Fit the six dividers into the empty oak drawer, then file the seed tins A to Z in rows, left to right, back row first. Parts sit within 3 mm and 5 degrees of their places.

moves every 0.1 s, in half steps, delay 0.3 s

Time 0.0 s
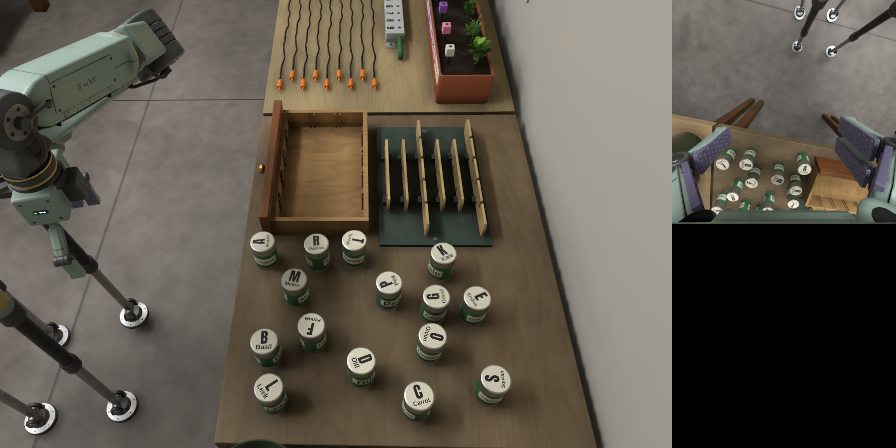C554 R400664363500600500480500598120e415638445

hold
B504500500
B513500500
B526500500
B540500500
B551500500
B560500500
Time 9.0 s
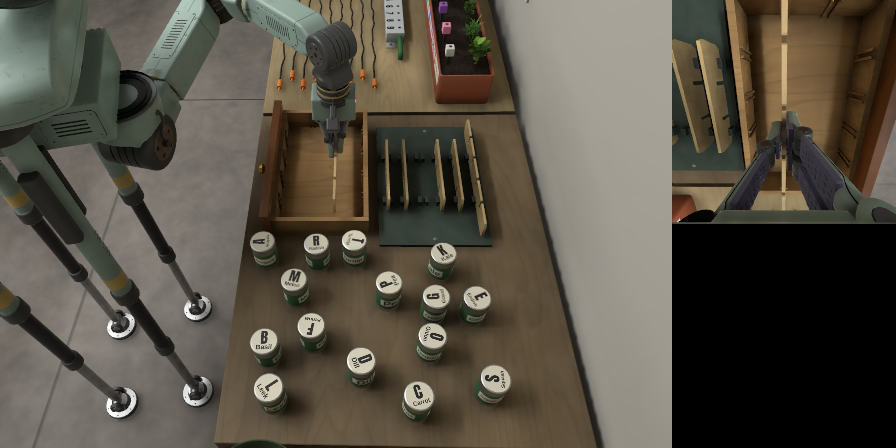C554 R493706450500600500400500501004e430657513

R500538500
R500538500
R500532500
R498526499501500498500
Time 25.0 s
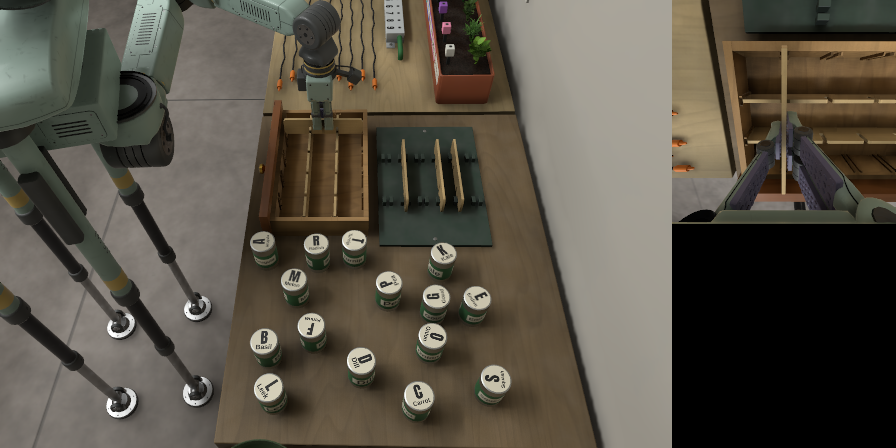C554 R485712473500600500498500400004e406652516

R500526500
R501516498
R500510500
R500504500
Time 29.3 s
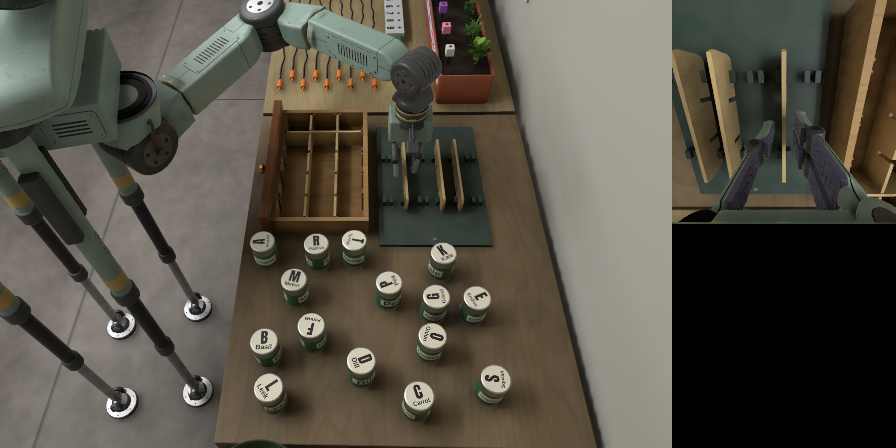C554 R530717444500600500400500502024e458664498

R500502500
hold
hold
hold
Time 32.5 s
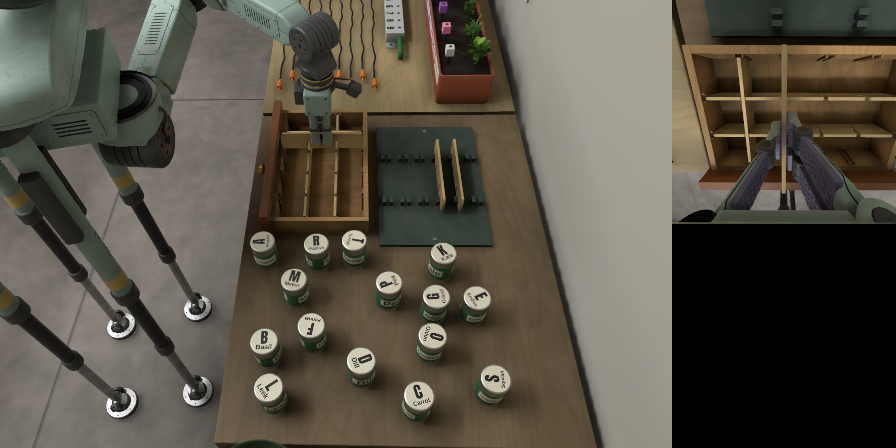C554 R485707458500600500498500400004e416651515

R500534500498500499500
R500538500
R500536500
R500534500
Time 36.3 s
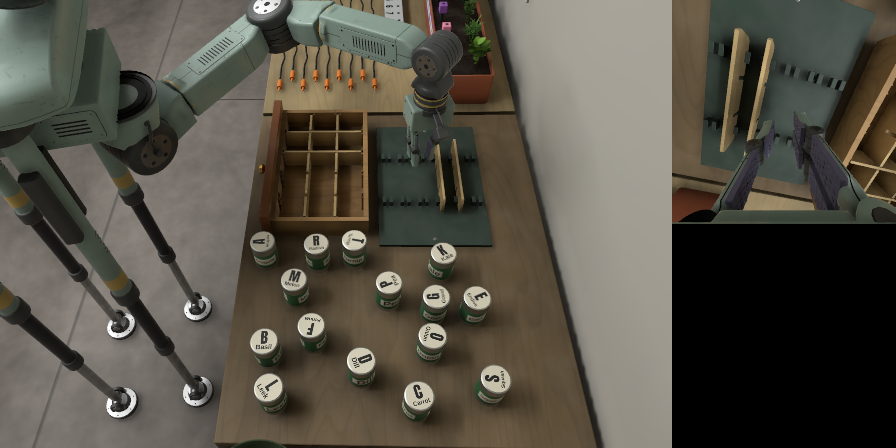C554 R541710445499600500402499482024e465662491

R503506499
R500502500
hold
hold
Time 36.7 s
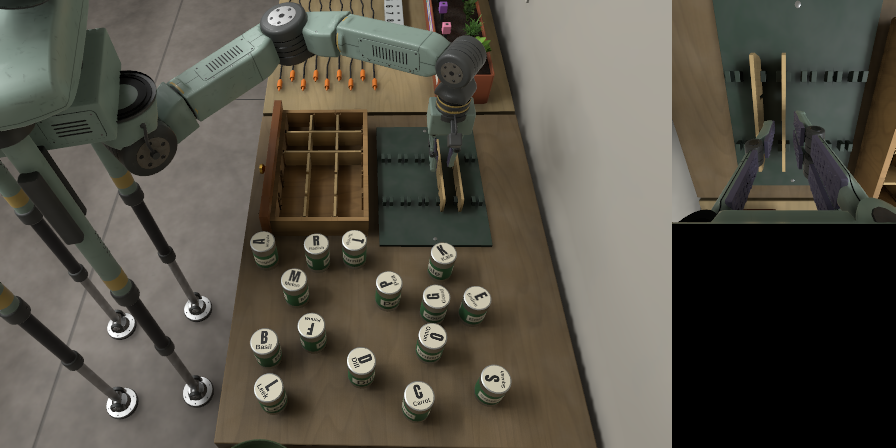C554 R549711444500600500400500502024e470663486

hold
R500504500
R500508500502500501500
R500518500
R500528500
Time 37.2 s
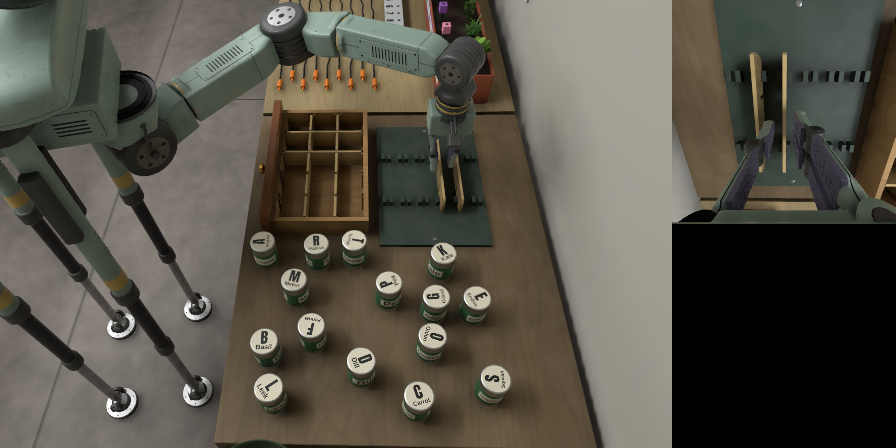C554 R549712444501600500400501502024e470663486

R499534502
R500532500500498500476
R500522500
R498512499500500500500
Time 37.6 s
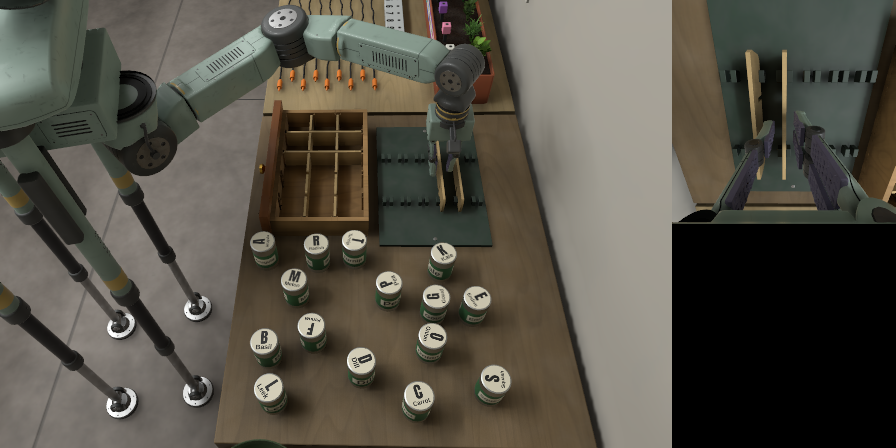C554 R549716444500600500400500502024e470665486

hold
R500502500
hold
hold
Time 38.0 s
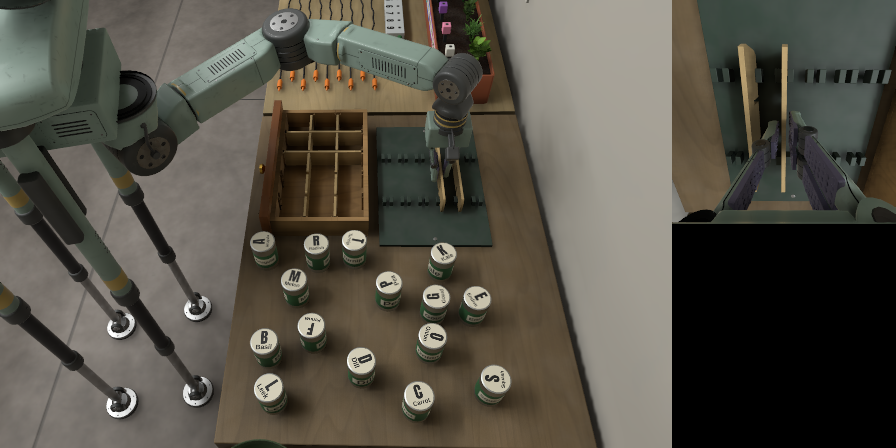C554 R549720444500600500400500501008e470667487

hold
hold
R500490500
R500476500
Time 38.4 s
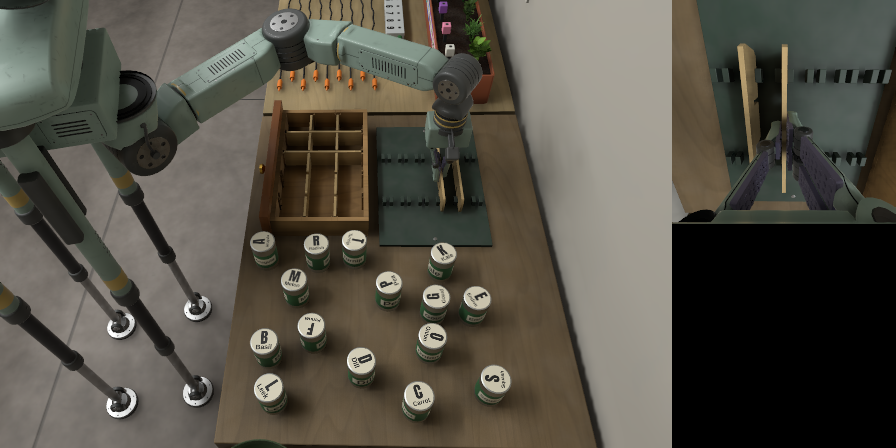C554 R549720444500600500400500501004e470667487

R498448499
R494428499500496500500
R473434498500480500500
R447458499500462500500
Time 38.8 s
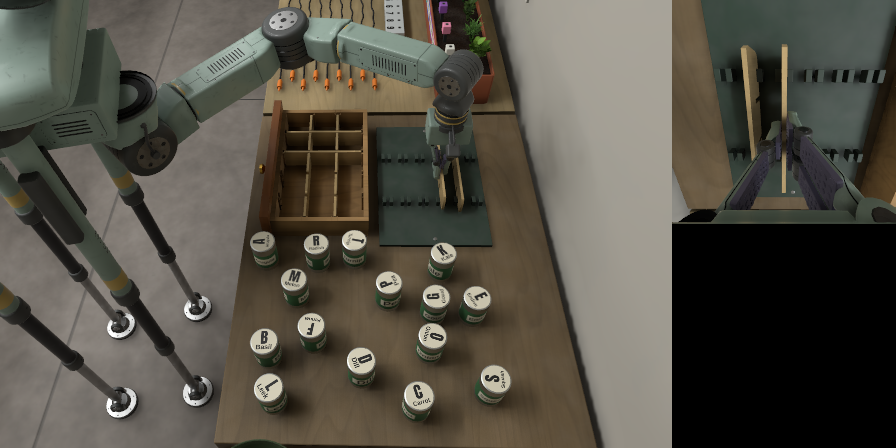C554 R549717444500600500400500501004e470666486

R409480500500438500500
R380492498499416502500
R362498497499404502500
R356500496499400502500e408480564
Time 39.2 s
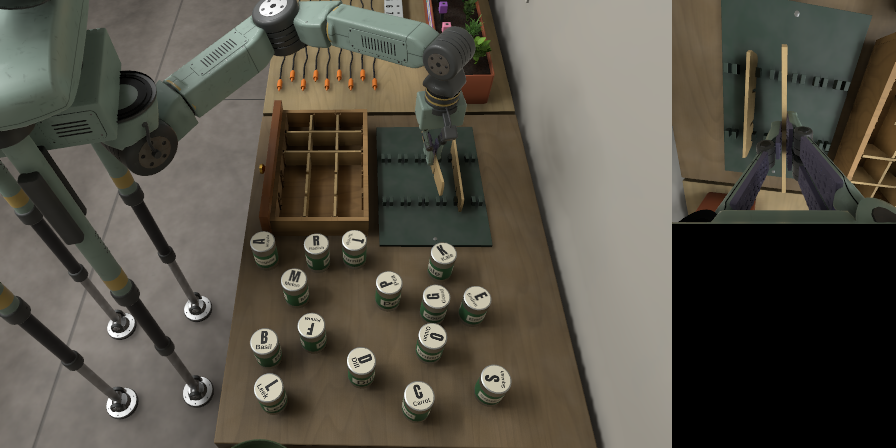C554 R541705443501600501402501482004e467660489

R354500495496398502500
R353502496496398502500
R369500497498408503500
R388502496498422503500
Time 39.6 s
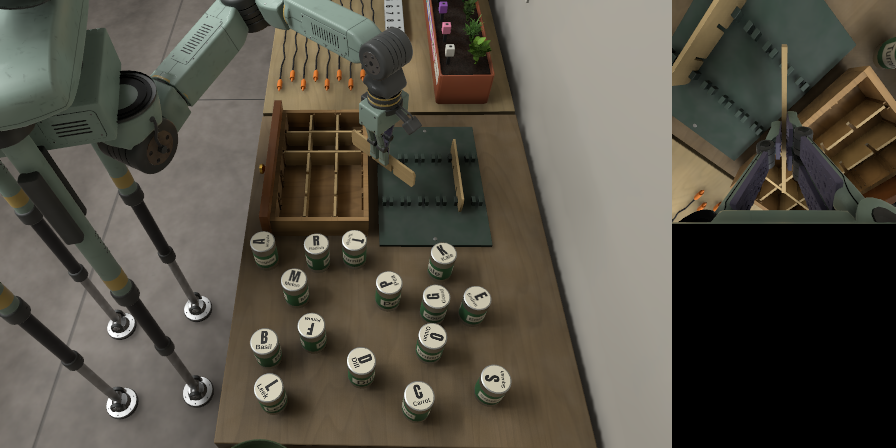C554 R513705443501600501435502424004e450655502

R425506497498446503500
R459508499499470502500
R484508500
hold
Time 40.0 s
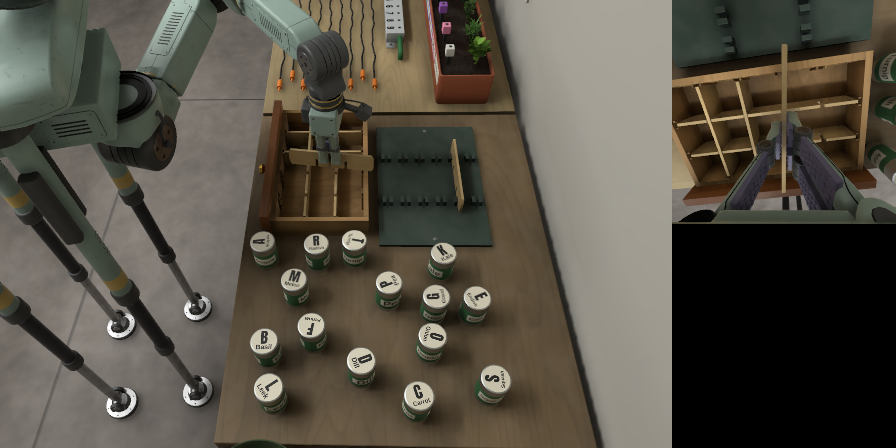C554 R488705442501600500490500401004e430648510

R500504500
hold
hold
R500498500500498500500
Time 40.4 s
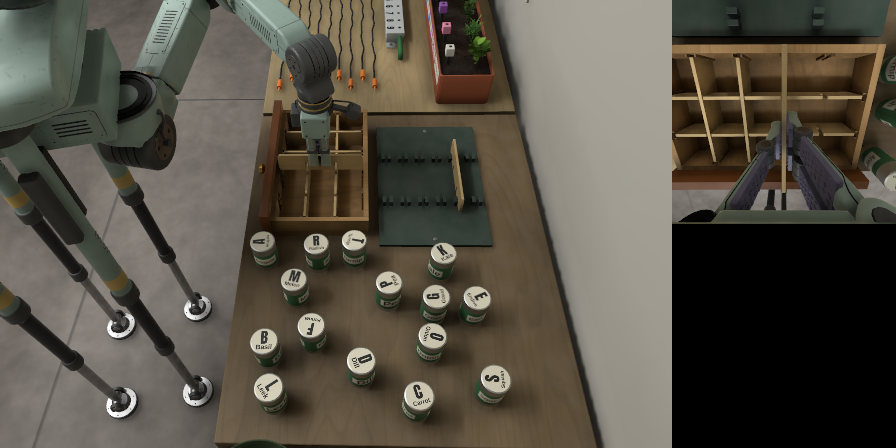C554 R485706442500600500498500400004e426647511

hold
hold
R502502501
R501506503
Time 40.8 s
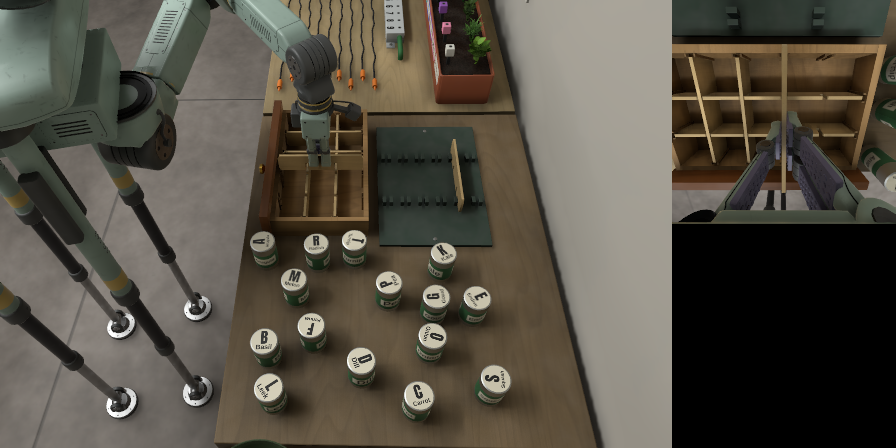C554 R485707442500600500498500400004e426647511

R499514502
R500522500
R500530500
R500534500
R500538500
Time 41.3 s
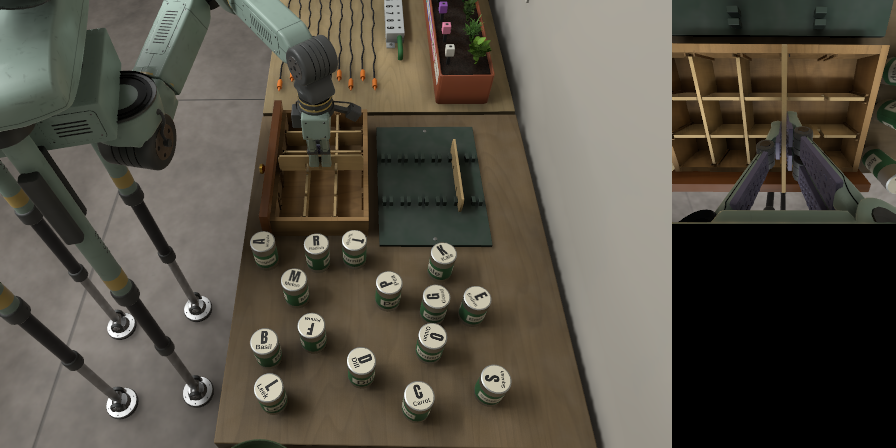C554 R485708442500600500499500400004e426647511

R500538500
R500534500
R500526500
R500516500
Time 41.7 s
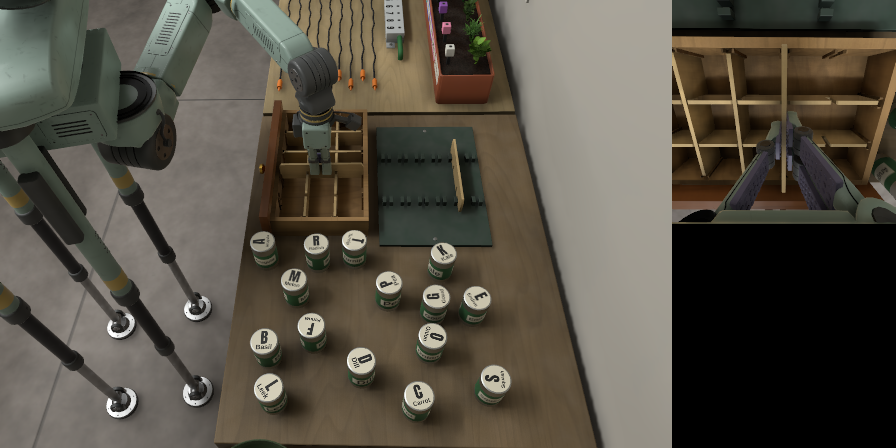C554 R485715442500600500499500400004e427650512

R500508500
R500504500
R500502500500500500500
hold
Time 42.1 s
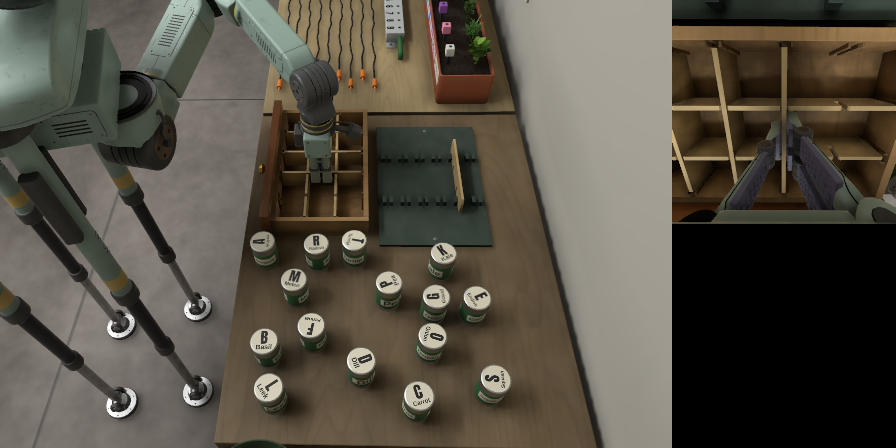C554 R485720442500600500499500400004e428652512

hold
R500502500500500500512
hold
hold
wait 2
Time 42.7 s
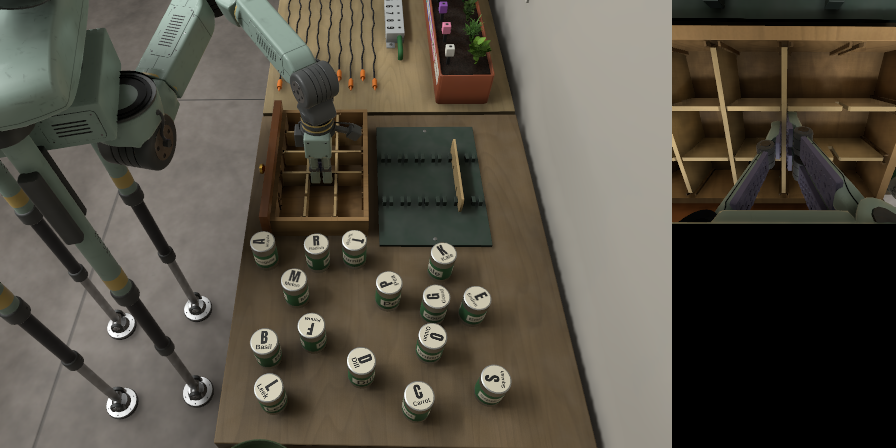C554 R485721442500600500499500400005e428652512

R500492500
R500480500
R502460501500502500500
R509448501500506500500
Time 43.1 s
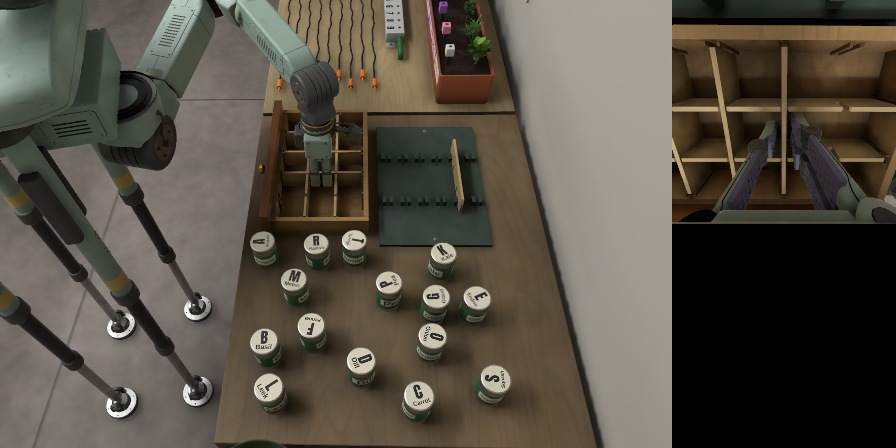C554 R485721442500600500499500400018e428652512

R531456500500518500500
R556472501500534500500
R590488502500554500500
R617496502500570500506
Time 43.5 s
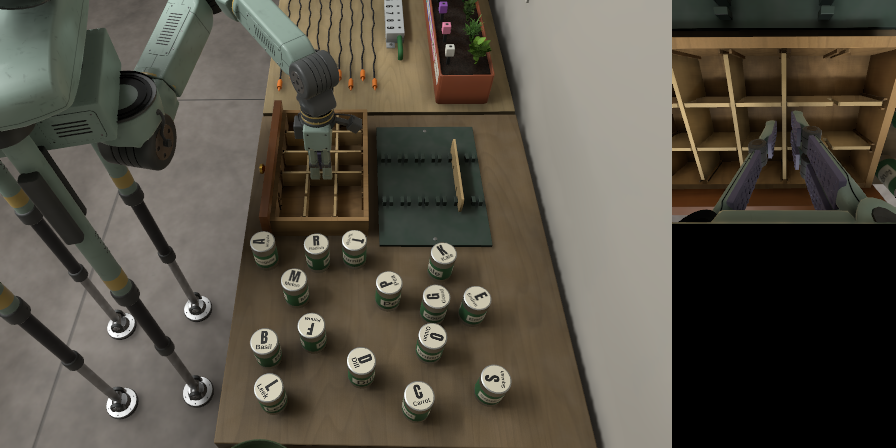C554 R485714442500600500497500400018e427649511

R632500502500580500500
R638502503501584498500
R638500503502584497500
R638500503502584497500
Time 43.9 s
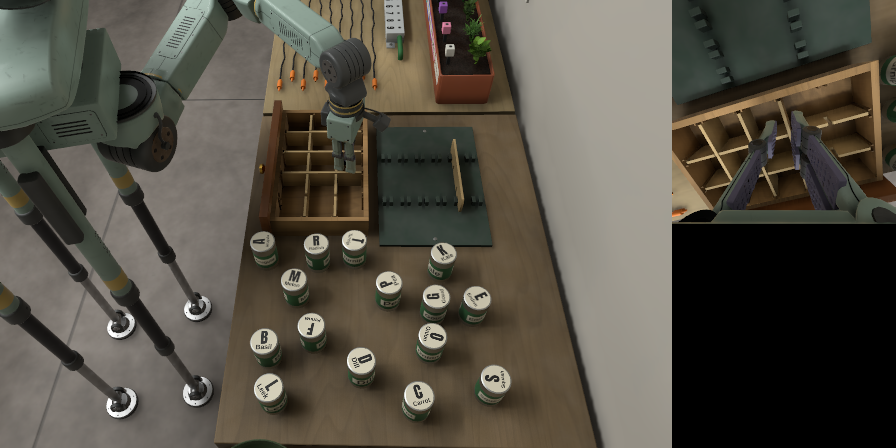C554 R502710442499600499463499407018e439653507

R636500502501584498500
R632502502501582498500
R616502501500572496500
R594502502500558496500
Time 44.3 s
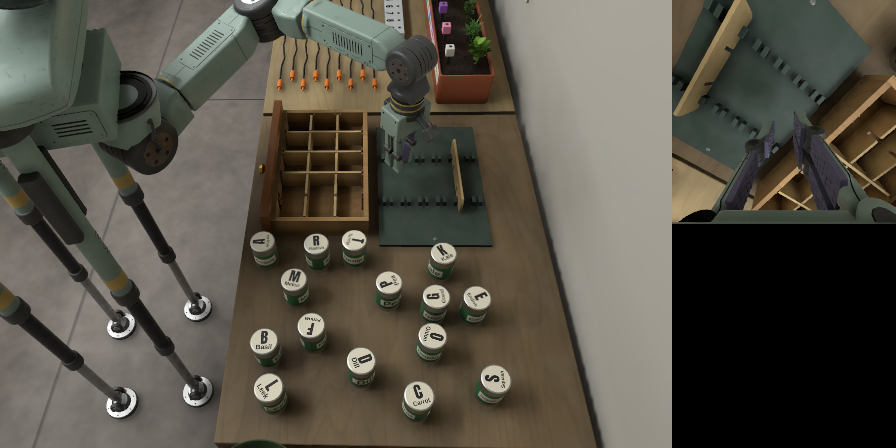C554 R531709443499600500417499445024e459658496

R561506504502536497500
R534510502502520497500
R513510501
R504506500
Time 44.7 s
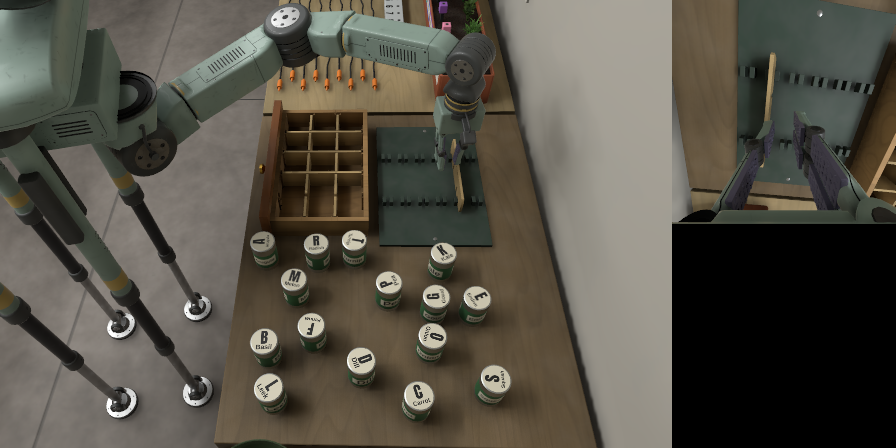C554 R554710443499600500400499493024e473662480

R500504500
hold
hold
hold
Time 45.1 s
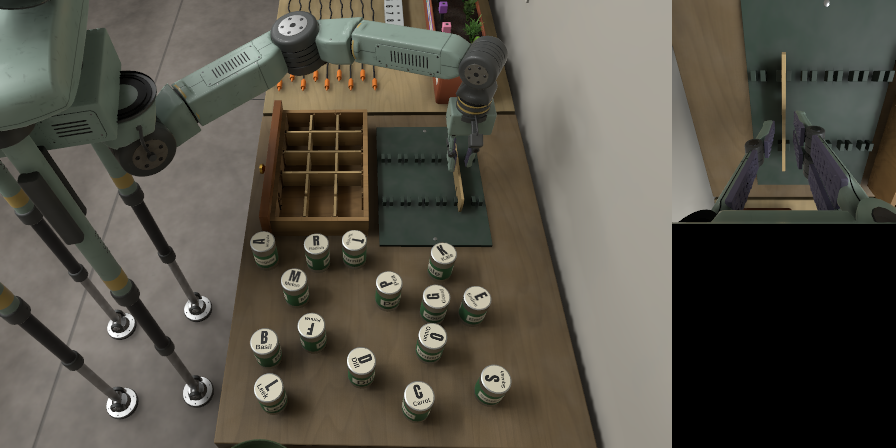C554 R559711444500600500400500502024e476663477

R500502500
R500506500
R500518500
R500528500498500499500
R500534500
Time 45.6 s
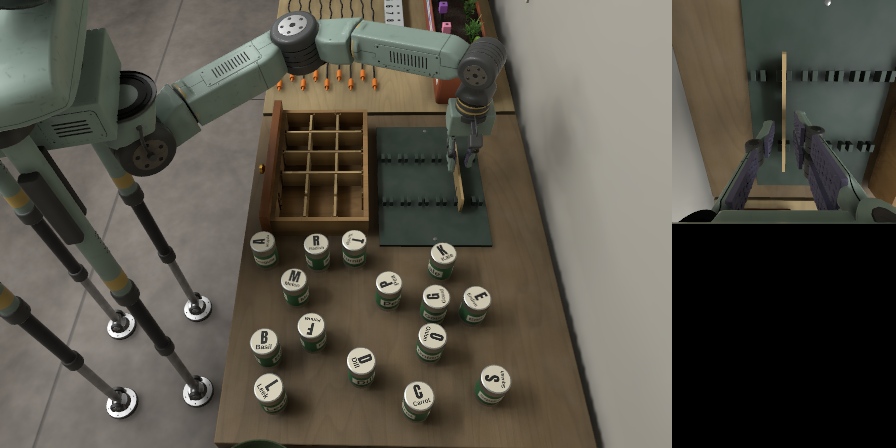C554 R559712444500600500400500501024e476663478

R500532500500500500476
R500522500
R501512498
hold
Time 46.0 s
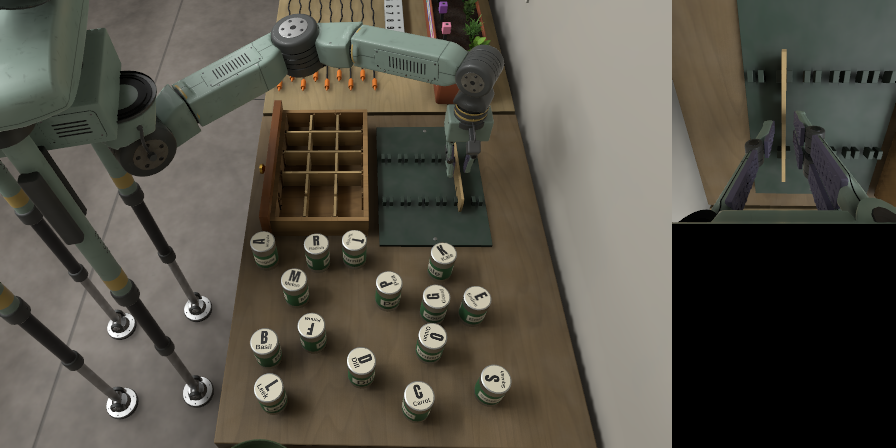C554 R559717444501600500400501501024e475666479

hold
hold
hold
hold
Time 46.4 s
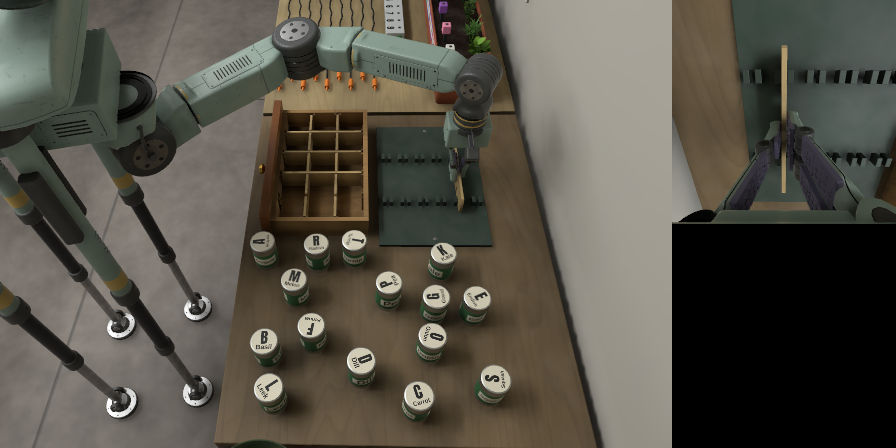C554 R559720443500600500400500502005e476667479

R500490500
R500476500
R499450502
R494430499500498500500
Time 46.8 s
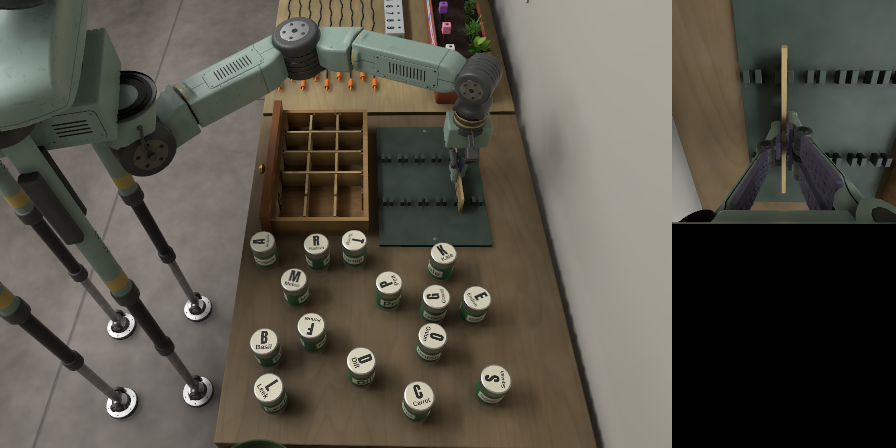C554 R559720443500600500400500501004e476667479

R475434495500486500500
R452454490499470502500
R420478482499450502500
R389492476499432502500
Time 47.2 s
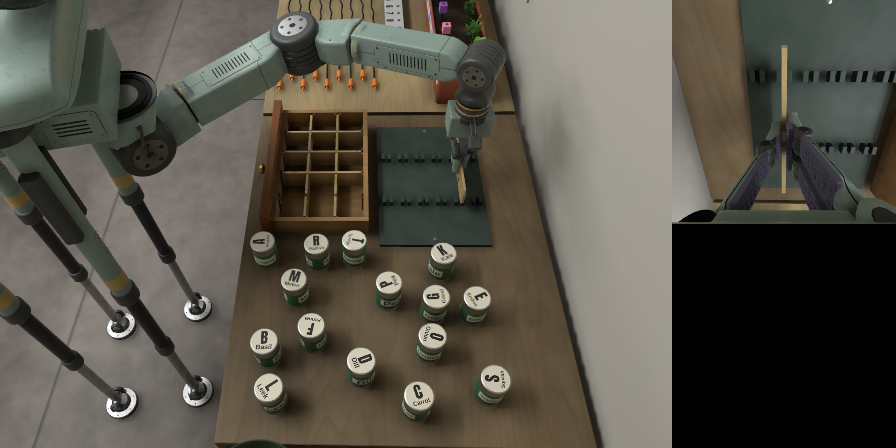C554 R558711443501600500400501501004e475663478

R370500472499422502500
R361500468497416501500e431484566
R362500466496416502500
R363500467498416503500
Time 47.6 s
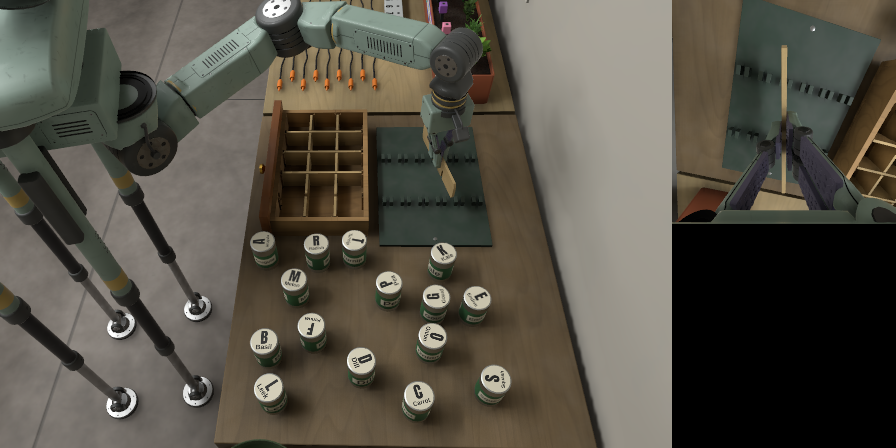C554 R543705440501600500405501469004e467658487

R362500469498416503500
R364502470498418503500
R379502472498426503500e451482524
R396502475498436503500e467502520
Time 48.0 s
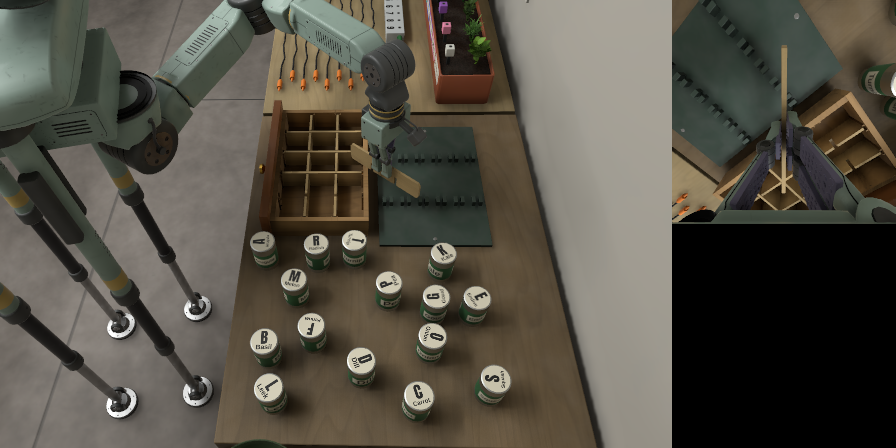C554 R518705434502600500434501425004e452652499

R433504483498458503500e481506512
R465508493499476502500e490502506
R486508496
R497506498
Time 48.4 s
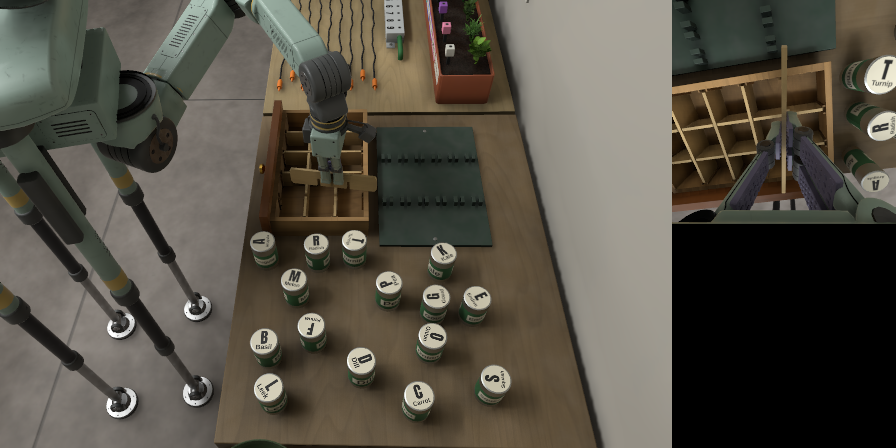C554 R489705428501600500488500401004e441648505

hold
hold
hold
R500502500
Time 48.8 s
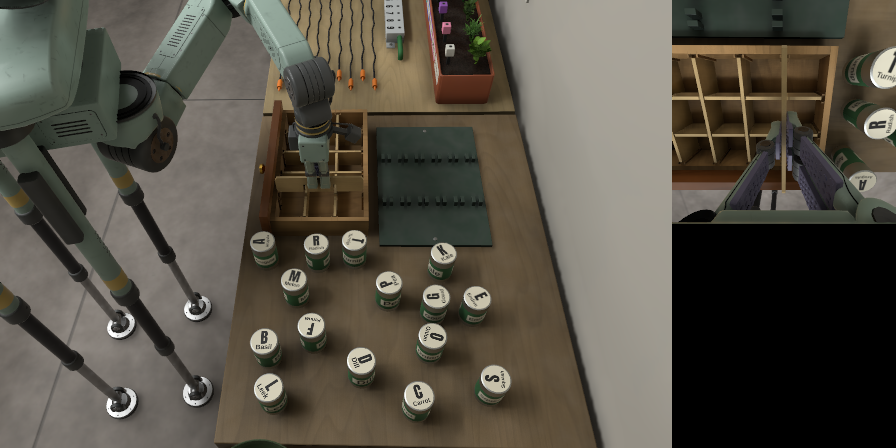C554 R485706427501600500498500400004e440648506

R500504500
R498514499501500503500
R499522497
R501530498
R500534500
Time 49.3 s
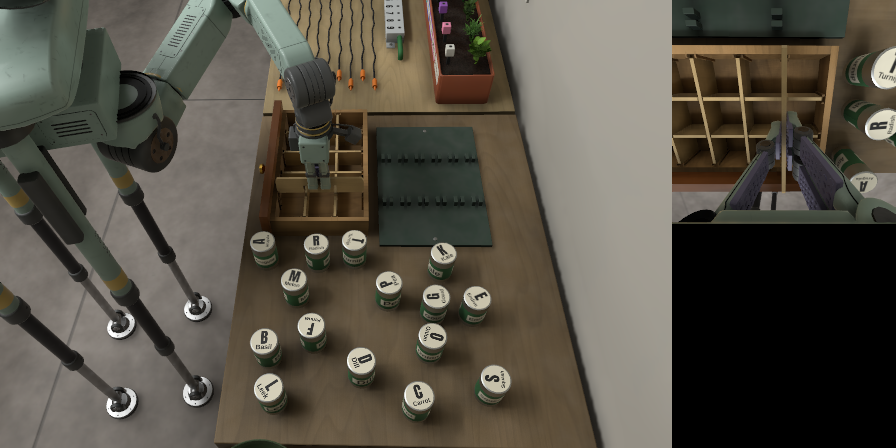C554 R485707427501600500498500400004e440648506

R499538502
R500538500
R500532500
R500528500
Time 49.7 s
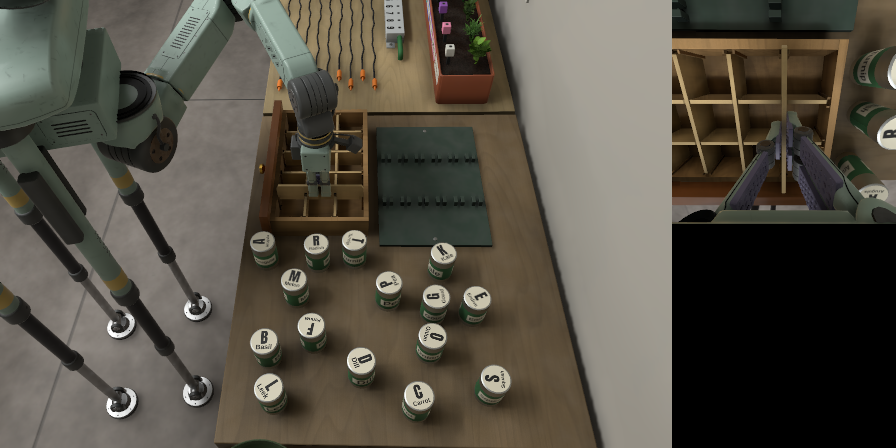C554 R484714426499600500498500400004e442650506

R500518500
R500508500
R500502500
hold
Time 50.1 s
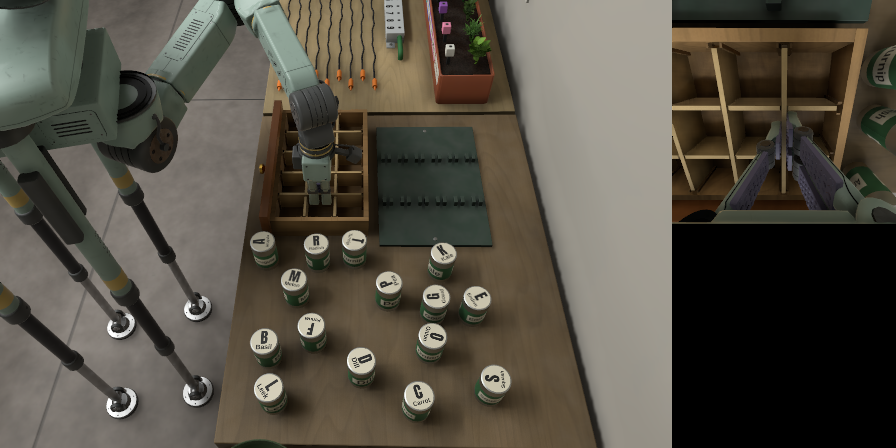C554 R485720426499600500498500400004e442653506

hold
R500502500500500500512
hold
hold
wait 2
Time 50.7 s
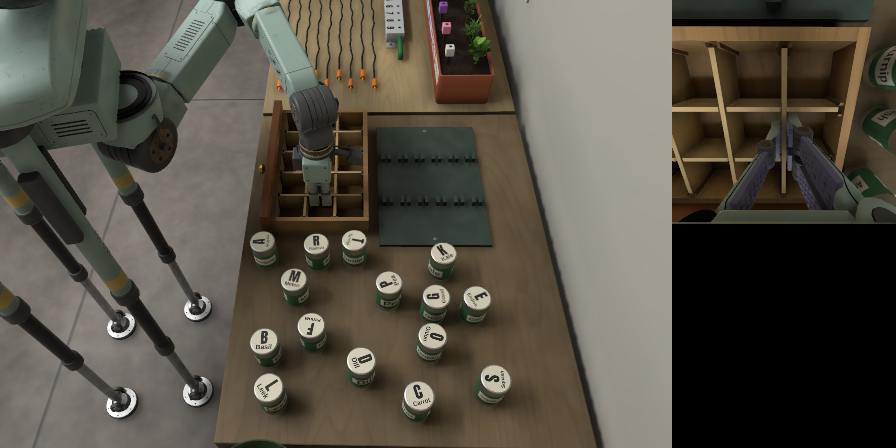C554 R485721426499600500498500400004e443654506

hold
R500494500
R500484500
R500464500
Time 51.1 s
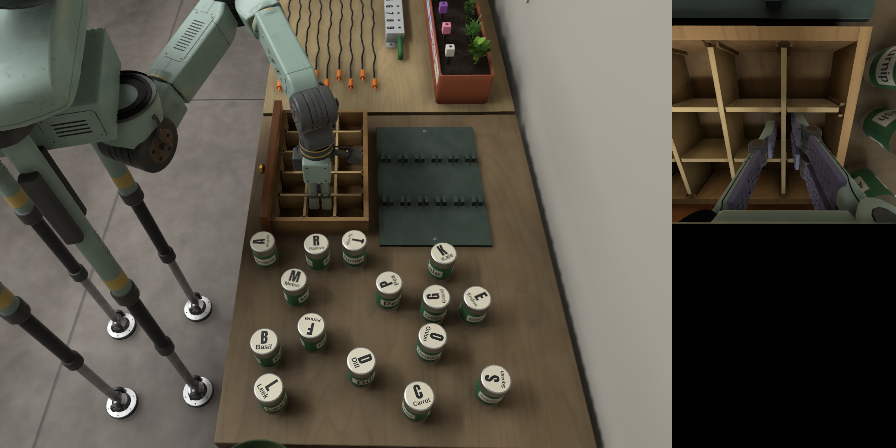C554 R485721426499600500498500400018e443654506

R500436500
R494424494500506500500
R487434483500516500500
R468458460500536500500
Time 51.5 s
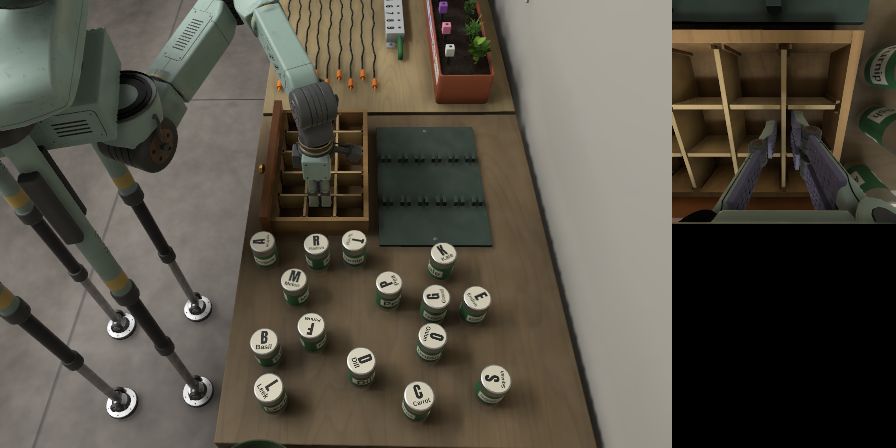C554 R485717426499600500498500400018e442652506

R446482435500560500500
R427496412500582500540
R418502400500596500540e585512444
R420502403500592500540e589512432
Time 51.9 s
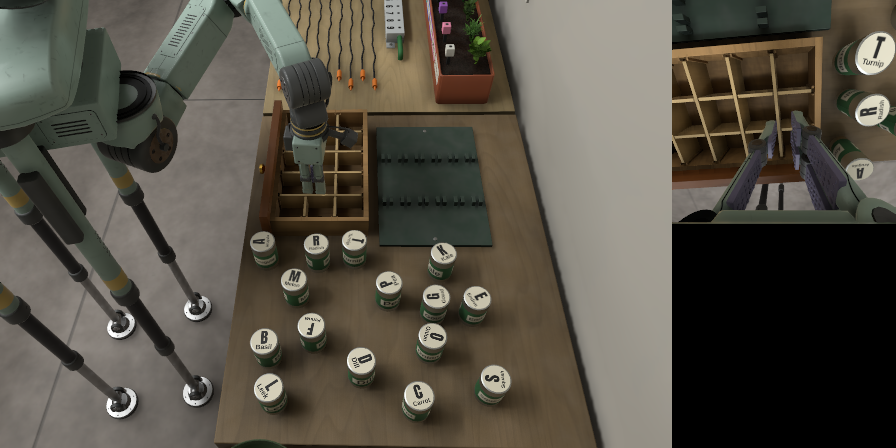C554 R481704422500600500486500401018e442647504

R426502414500582500540
R446506438499560502500
R469512463499536502500
R487514483499516502500
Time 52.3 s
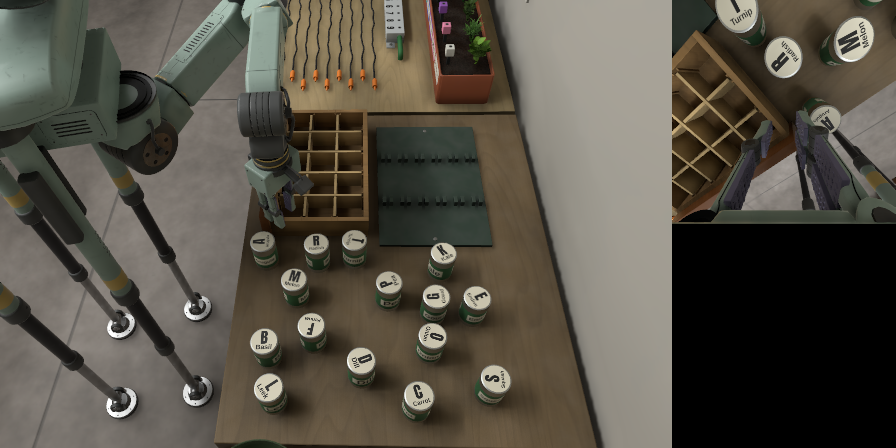C554 R465704403501600500430501428034e458648493

R497512493
R499508497
hold
hold
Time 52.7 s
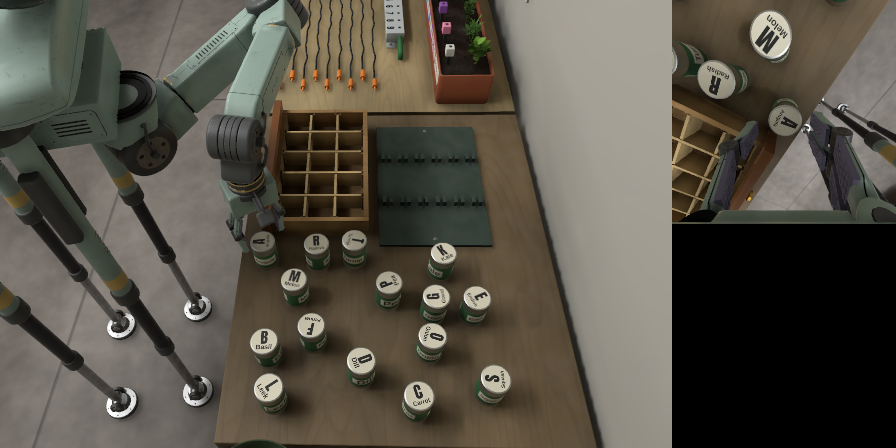C554 R458705394500600501412501453066e467649484

hold
R501502503
R501506503500502500500
R499518502
R500526500
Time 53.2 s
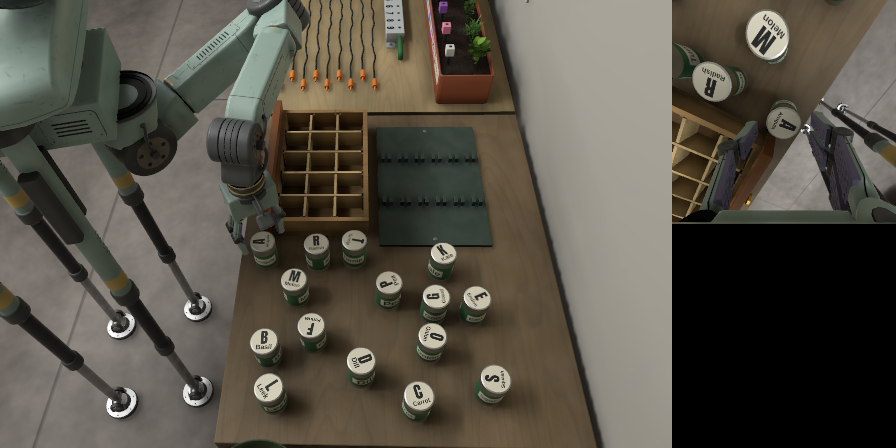C554 R458706394500600500412500453066e467649484

R500532500
R500530500499500502478
R500522500
R500510500
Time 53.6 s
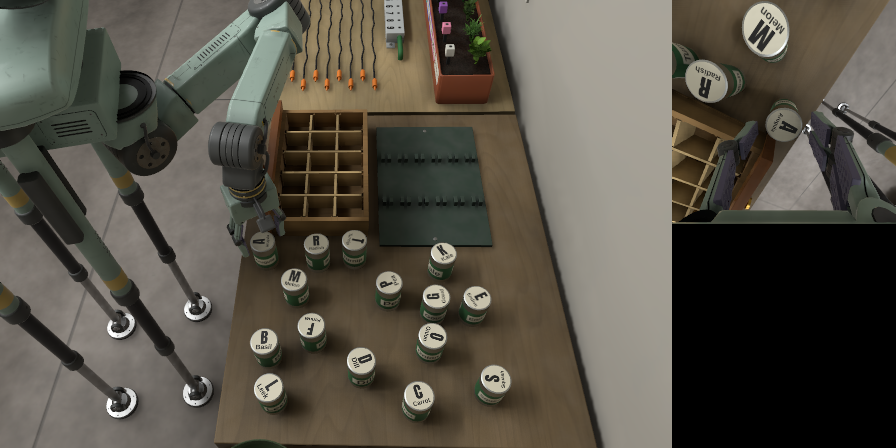C554 R458710394500600500411500454066e467651484

R500504500
hold
hold
R500490500
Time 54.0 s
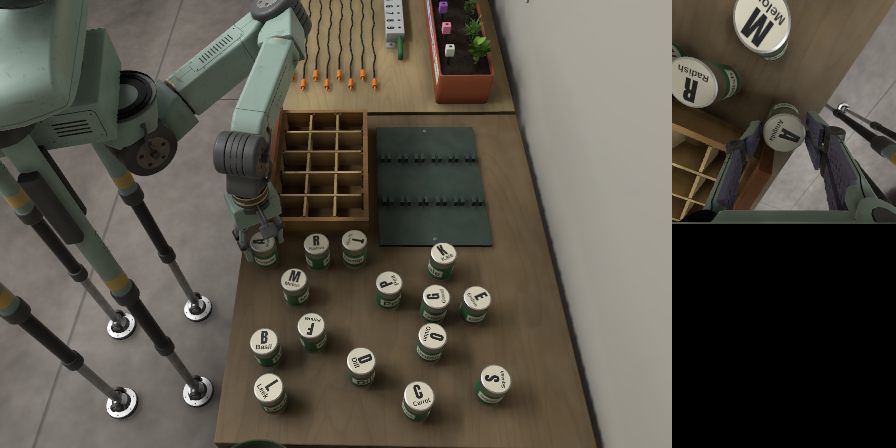C554 R458714394499600500411499454051e468653484

R500474500501500498496
R502438501
R502408504500496500500
R509400517499482502500
